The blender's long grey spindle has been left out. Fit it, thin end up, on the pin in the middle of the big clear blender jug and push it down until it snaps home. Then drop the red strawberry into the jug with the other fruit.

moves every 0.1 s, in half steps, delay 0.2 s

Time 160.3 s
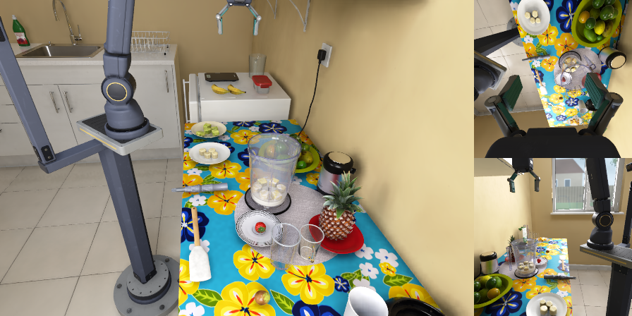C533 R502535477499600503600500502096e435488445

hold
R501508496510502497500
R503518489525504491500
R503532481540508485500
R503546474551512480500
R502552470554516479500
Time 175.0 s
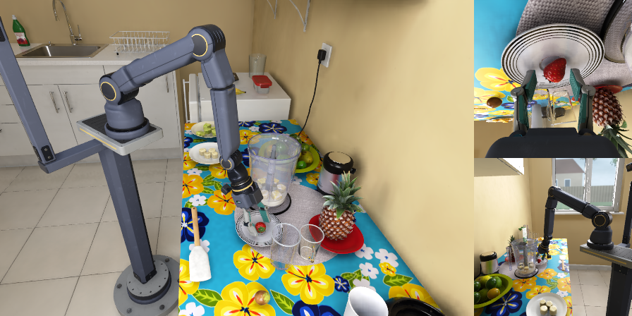C533 R521654391540589478564490576054e483531411

R500498500500500500473
hold
hold
hold
hold
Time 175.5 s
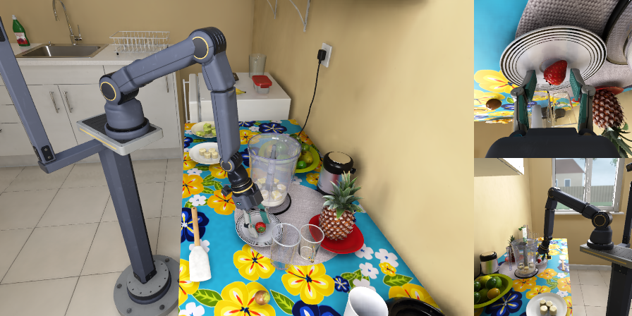C533 R521655391540589478564490576054e484531411

hold
hold
hold
hold
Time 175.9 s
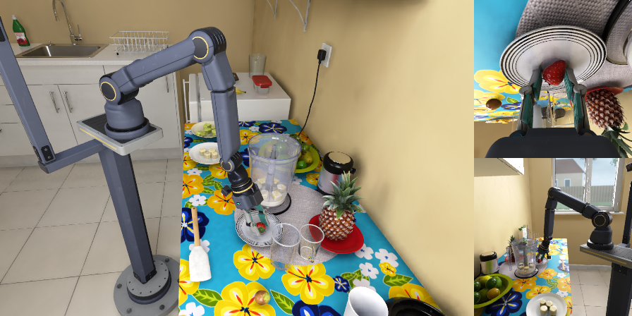C533 R521655391540589478564490576036e484531411

hold
hold
hold
R500476500501500502500
R499446498501500504500
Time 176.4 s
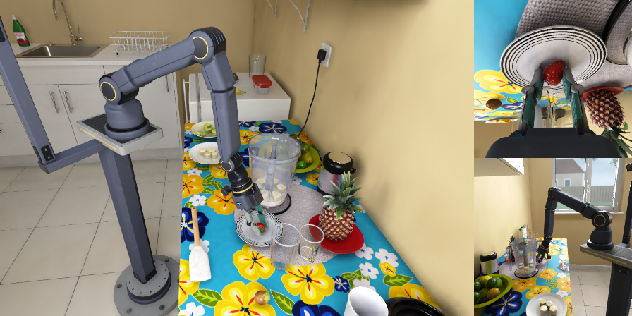C533 R521655391540589478564490576031e484531411

R500416500500498506500
R501394502500498506500
R501380504500498506500
R503374505
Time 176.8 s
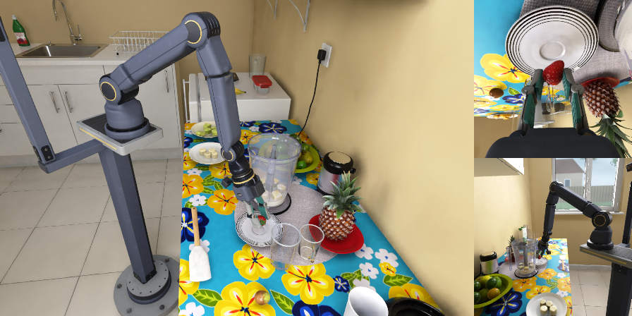C533 R521644391538590479564491576031e479521414

R504372514498498501500
R504374524498496499500
R506382544495494497500
R504394567495492495500
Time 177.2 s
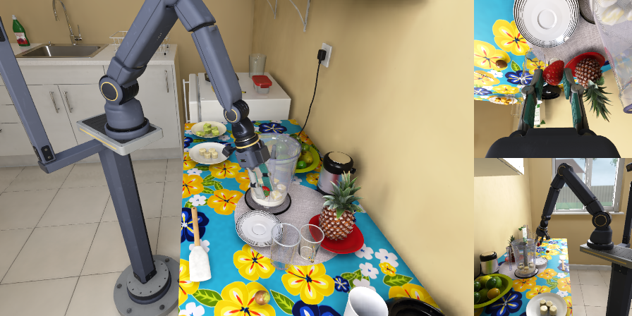C533 R522620392536591479563493577031e464503425

R501412591495490495500
R502436607497486495500
R497468615497484495500
R495500613495482495500e475494530
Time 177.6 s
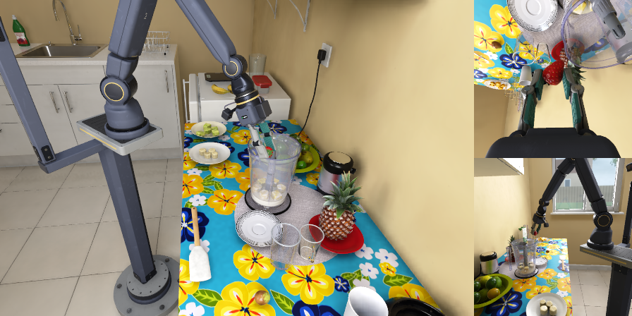C533 R522592407540589478558494581031e448492440

R499540587496484499500e513506524
R501568558497488503500e546520531
R501572533497492505500e553526529
R500560515497494505500e545524521
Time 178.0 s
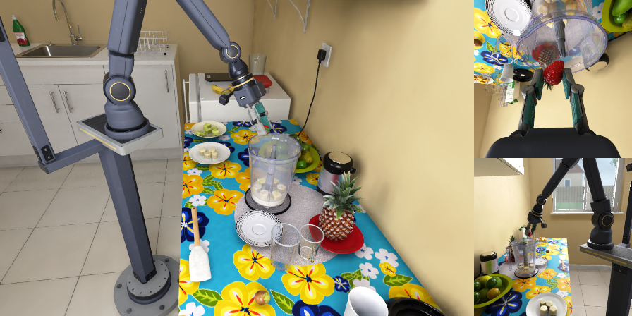C533 R522592429545587479548496588031e444490448

R501546504
R500534500501498502500
R500518500
hold
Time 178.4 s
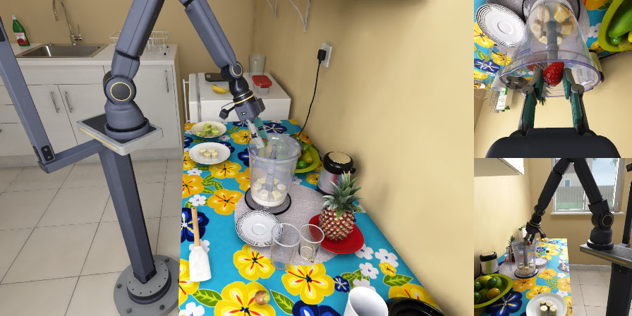C533 R523605433544588479544499590031e454496454

R500500500
hold
R500500500498500501515
hold
hold
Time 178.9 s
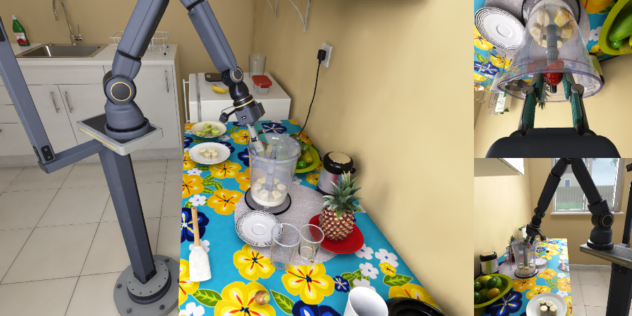C533 R523608433543588480543499590031e456497455

hold
hold
hold
R500496500
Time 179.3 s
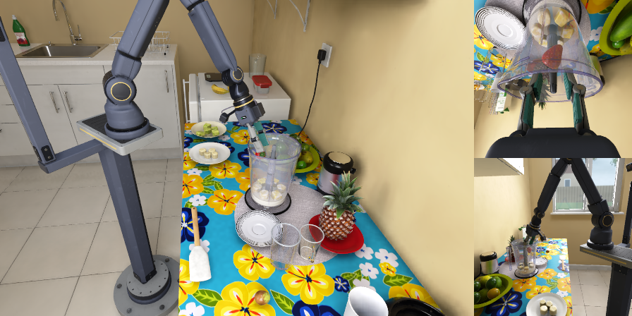C533 R523608433543588479543500590038e456497456

R500474500e481484468
R495450503
R471434514
R443430526502500501540e409462460
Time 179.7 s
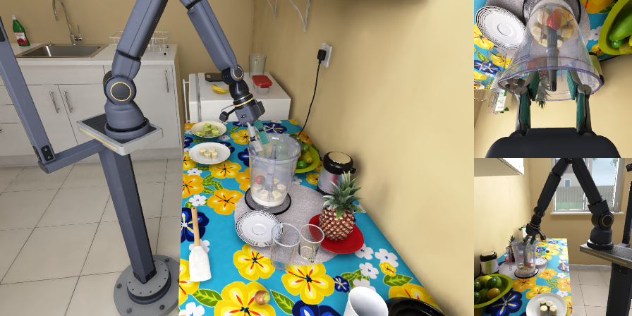C533 R523606433543588479543500590046e454496453

R426438534502500501540e398466461
R421452536500500500540e403476472
R434466530498500501540
R454480521499500502540
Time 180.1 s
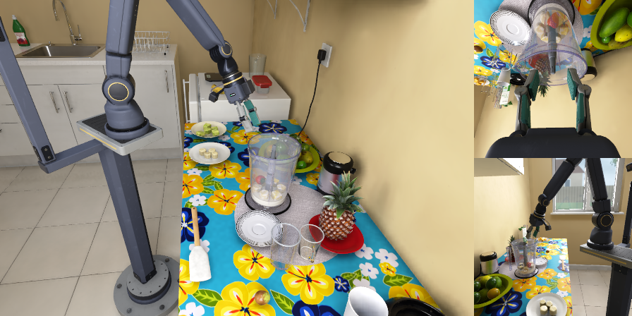C533 R514592437543588480543499590046e435488444

R476492511501500502540
R493500504501500502540
R499502502501500502534
R500500500
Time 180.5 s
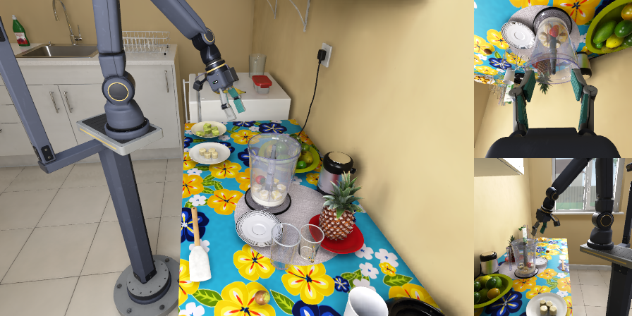C533 R501585443543588479543500590062e423486442

hold
R500500500
hold
hold
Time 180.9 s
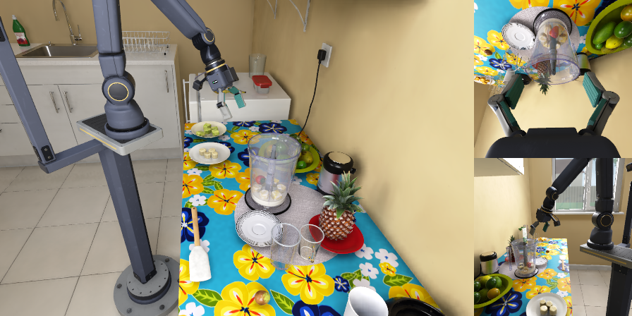C533 R501585444542588480543500590092e423486442

hold
hold
hold
hold
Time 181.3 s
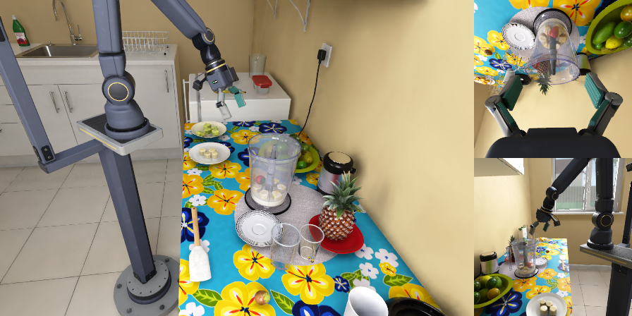C533 R501585444542588480543500590096e423486442

hold
hold
hold
hold
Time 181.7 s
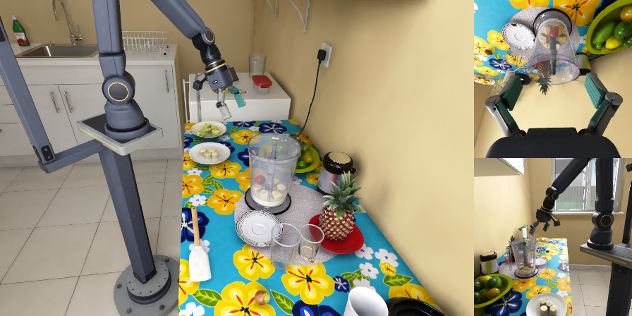C533 R501585444542588480543500590096e423486442

done
